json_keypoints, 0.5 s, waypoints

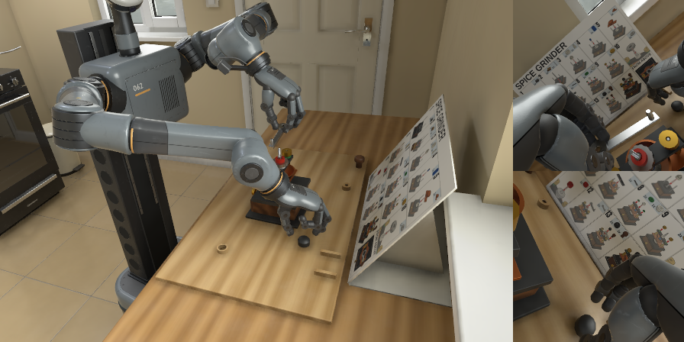R 715 -188 59, 0 0 -100, 76 64 0, 39, tips 17 19 123, 26 75 124, 6 74 124, -13 40 66. L 601 -62 237, 0 0 -100, -99 -14 0, 13, tips 17 -31 123, 25 -59 125, 6 -63 124, -14 -42 57. Base. Camera 1003 -778 610, -48 71 -52, 85 53 -7
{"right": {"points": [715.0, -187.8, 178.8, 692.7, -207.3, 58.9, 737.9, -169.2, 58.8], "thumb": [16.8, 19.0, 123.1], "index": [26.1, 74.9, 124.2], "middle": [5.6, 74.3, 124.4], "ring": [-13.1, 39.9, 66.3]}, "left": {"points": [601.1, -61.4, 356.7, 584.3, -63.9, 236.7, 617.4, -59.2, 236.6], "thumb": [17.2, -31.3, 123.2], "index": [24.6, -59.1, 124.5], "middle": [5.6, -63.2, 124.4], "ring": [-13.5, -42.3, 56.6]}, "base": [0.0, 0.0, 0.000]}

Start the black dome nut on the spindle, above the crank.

{"right": {"points": [715.3, -187.5, 178.5, 692.9, -207.0, 58.6, 737.9, -168.9, 58.5], "thumb": [16.9, 18.9, 123.1], "index": [25.9, 74.8, 124.3], "middle": [5.6, 74.7, 124.3], "ring": [-13.2, 39.9, 65.8]}, "left": {"points": [598.9, -81.3, 328.4, 589.2, -83.9, 208.4, 609.5, -80.6, 208.4], "thumb": [19.1, -53.1, 115.2], "index": [23.8, -49.2, 120.9], "middle": [5.6, -51.3, 119.5], "ring": [-13.4, -42.3, 56.5]}}
